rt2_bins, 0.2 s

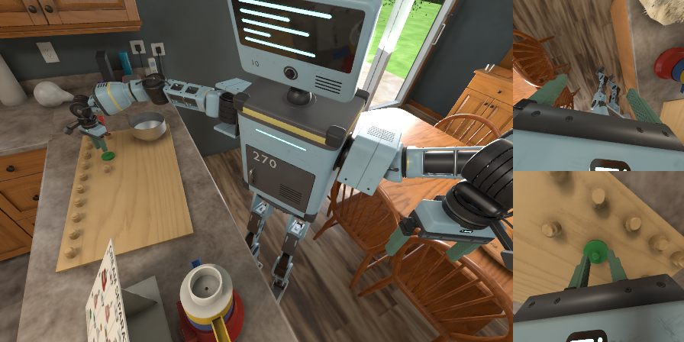R 282 -798 73, 1 0 -100, 16 -99 1, 32. L 271 404 388, 0 0 -100, 49 -87 0, 110. Base. Camera 649 237 797, -63 -36 -69, -54 84 6

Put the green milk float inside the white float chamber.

0 123 131 118 128 128 128 180 128 128 128 128 128 128 0 128 128 128
